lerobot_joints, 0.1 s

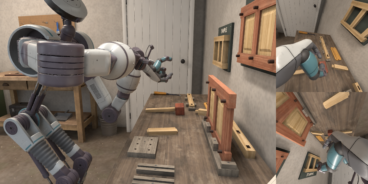R joints 115 50 -92 133 26 -39 -101, 680 46 353, 73 63 27, 5 34 -94, 42, tips 22 15 148, 22 101 149, 9 54 92. L joints 49 5 -2 139 -28 -115 89, 646 302 259, 73 -13 -68, -2 -98 18, 12, tips 24 -35 133, 26 -81 136, 9 -54 93. Torso joints 412. Base. Camera 709 -1045 466, -18 96 -22, 98 18 -2
{"right_j1.pos": 115.1, "right_j2.pos": 49.5, "right_j3.pos": -92.1, "right_j4.pos": 133.1, "right_j5.pos": 25.5, "right_j6.pos": -38.6, "right_j7.pos": -100.5, "right_grip.pos": 35, "right_thumb_x.pos": 21.6, "right_thumb_y.pos": 15.2, "right_thumb_z.pos": 147.9, "right_index_x.pos": 21.6, "right_index_y.pos": 100.5, "right_index_z.pos": 148.9, "right_middle_x.pos": 8.9, "right_middle_y.pos": 54.4, "right_middle_z.pos": 92.4, "left_j1.pos": 49.3, "left_j2.pos": 4.9, "left_j3.pos": -1.8, "left_j4.pos": 138.6, "left_j5.pos": -28.0, "left_j6.pos": -115.2, "left_j7.pos": 88.9, "left_grip.pos": 10, "left_thumb_x.pos": 24.1, "left_thumb_y.pos": -35.3, "left_thumb_z.pos": 133.1, "left_index_x.pos": 25.8, "left_index_y.pos": -80.7, "left_index_z.pos": 135.5, "left_middle_x.pos": 8.6, "left_middle_y.pos": -54.2, "left_middle_z.pos": 92.9, "t1.pos": 411.9, "forward.pos": 0.0, "left.pos": 0.0, "turn_left.pos": 0.0}

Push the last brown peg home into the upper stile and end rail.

{"done": true}
